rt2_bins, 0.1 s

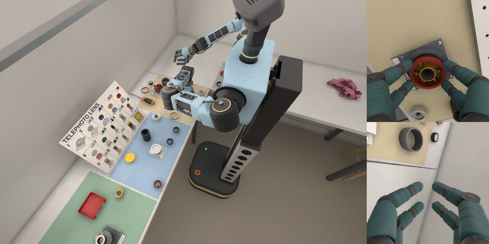R 500 -340 160, 74 8 -67, 63 24 73, 13, tips 19 -15 131, 19 14 131, -19 14 131, -19 -14 131. L 349 -141 37, 0 1 -100, 92 -39 0, 44, tips 19 30 131, 19 -30 131, -19 -30 131, -19 30 131. Base. Camera 70 616 937, 21 -52 -83, -93 -37 0

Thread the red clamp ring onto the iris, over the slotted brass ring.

0 128 128 128 128 128 128 226 128 128 128 128 128 128 128 128 128 128 128 128 128 128 128 128 128 101 189 128 128 128 128 128 128 128 128 128 128 128 128 128 128 128
